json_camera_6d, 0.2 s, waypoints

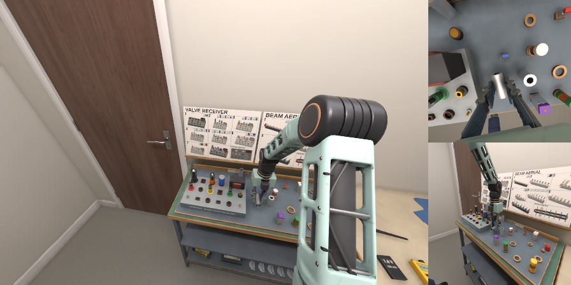R 226 290 744, 0 84 55, 100 5 -7, 26. Base. Camera 714, 0 -84 -55
{"arm": {"position": [0.226, 0.290, 0.744], "rotation": [0.086, -0.546, 0.833, 0.996, 0.046, -0.072], "gripper": 0.026}, "base": [0.000, 0.000, 0.000]}

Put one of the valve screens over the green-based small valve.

{"arm": {"position": [0.226, 0.291, 0.737], "rotation": [0.364, -0.508, 0.781, 0.932, 0.199, -0.305], "gripper": 0.001}, "base": [0.000, 0.000, 0.000]}
